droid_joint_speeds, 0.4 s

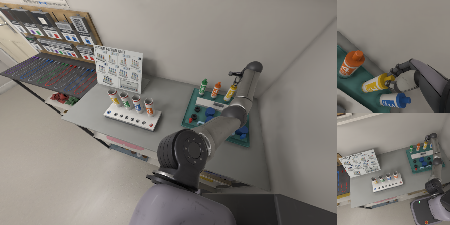R joints 121 134 114 46 -137 -67 -4, -156 -759 170, 0 0 -100, -12 -99 0, 9, tips 13 28 105, 21 49 105, 6 50 105, -8 35 48. Torso joints 765. Base. Head -71 54. Camera 71 -72 667, 19 -55 -82, -95 -32 0

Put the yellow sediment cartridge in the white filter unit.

[0.07, 0.22, -0.01, 0.70, -0.05, -0.40, 0.27, 1.00, -0.001, 0.003, -0.002, -0.002, -0.002, 0.000, -0.002, -0.003, 0.000, 0.000, 0.000, 0.000, -0.001, 0.000, 0.000, 0.000, 0.00, 0.00]
